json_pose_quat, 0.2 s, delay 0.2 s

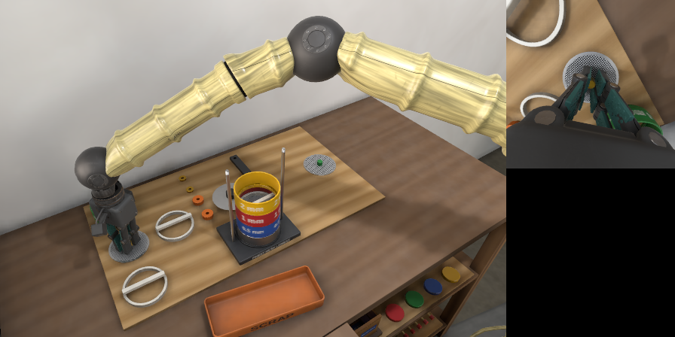R 973 -156 32, 0 0 -100, 97 -23 0, 11. Base. Camera 552 348 748, 16 -74 -65, -98 -18 -3
{"arm": {"position": [0.973, -0.156, 0.032], "rotation": [0.001, 0.785, 0.619, -0.002], "gripper": 0.011}, "base": [0.000, 0.000, 0.000]}

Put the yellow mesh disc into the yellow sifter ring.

{"arm": {"position": [0.954, -0.161, 0.101], "rotation": [0.002, 0.785, 0.619, -0.002], "gripper": 0.000}}
